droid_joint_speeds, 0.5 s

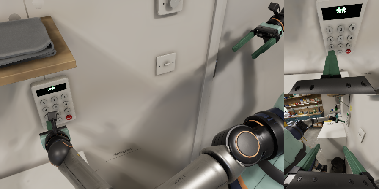R joints 60 32 -18 112 -65 88 -9, 357 -55 1249, -12 91 -39, 98 4 -20, 80. L joints 124 106 -124 86 -59 25 -43, 483 624 1080, 94 1 -34, 1 -100 0, 0. Torso joints 386. Camera -270 638 1752, 71 -33 -62, -43 -90 -1

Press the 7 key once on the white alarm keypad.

[0.00, 0.00, 0.00, 0.00, 0.00, 0.00, 0.00, 0.00, -0.14, 0.18, 0.28, 0.16, -0.16, 0.13, 0.12, 0.50, 0.000]
